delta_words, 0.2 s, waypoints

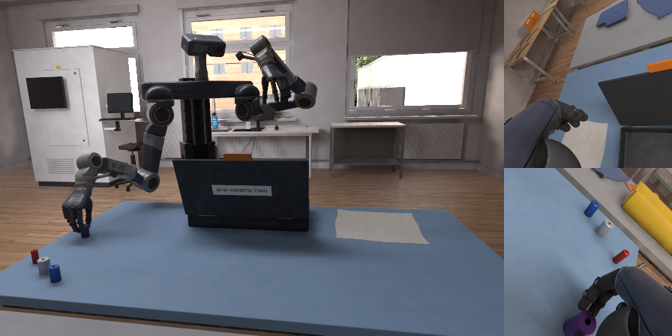R -597 432 1107, 0 100 0, -7 0 -100, 27, tips 15 25 124, 24 68 125, 6 67 125, -10 40 66, -21 39 59. L 72 26 1279, 0 100 0, -41 0 91, 96, tips 15 12 123, 21 -106 124, 4 -106 125, -13 -107 122, -28 -104 102. Base. Camera 470, -1 21 98, 100 3 0

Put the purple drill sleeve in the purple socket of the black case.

R left 1 down 5 tipaway 0 close 7t500503500i500495500m500495500r500500500l500500500 L right 0 B500500500
